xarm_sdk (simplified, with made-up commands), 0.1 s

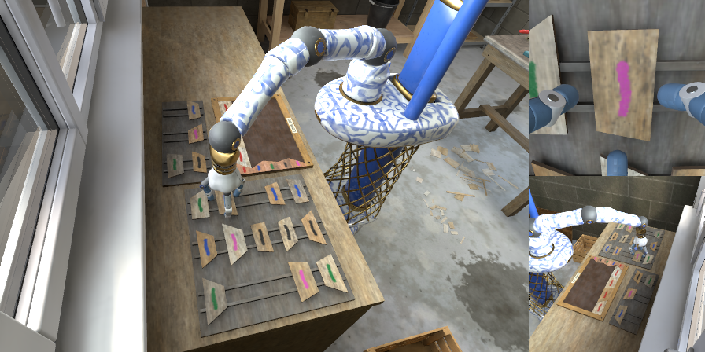R 610 306 36, 0 0 -100, -86 51 0, 68, tips 0 -41 146, 37 22 146, -36 21 147. Base. Camera 699 837 781, -23 -61 -76, -96 25 10
arm.set_servo_cartesian([609.7, 306.0, 36.0, -179.9, -0.1, -120.5])
arm.set_gripper_position(408)
arm.move_thumb(0.0, -41.3, 146.4)
arm.move_index(37.3, 22.0, 146.4)
arm.move_middle(-35.9, 21.2, 146.5)
base.move(0.0, 0.0, 0.0)

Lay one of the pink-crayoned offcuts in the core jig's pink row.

arm.set_servo_cartesian([609.8, 306.3, 36.4, -179.8, 0.0, -120.5])
arm.set_gripper_position(400)
arm.move_thumb(0.0, -41.8, 146.2)
arm.move_index(36.0, 20.8, 146.4)
arm.move_middle(-35.6, 21.1, 146.5)
base.move(0.1, 0.2, 0.0)
